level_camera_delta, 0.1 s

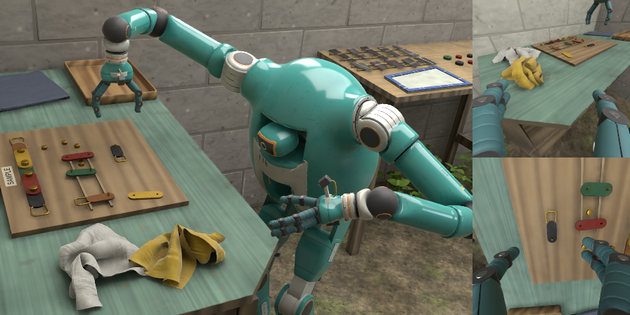R -285 689 1512, 0 100 -1, -92 0 -39, 99, tips 0 -60 146, 12 56 147, -12 56 147. L 174 746 1119, -92 33 19, 23 8 97, 126, tips 0 75 145, 12 -74 147, -12 -74 147. Base. Camera 850, 4 48 88, 100 -9 0

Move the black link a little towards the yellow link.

R500526500500500500484t500506500i500488500m500488500 B500500500
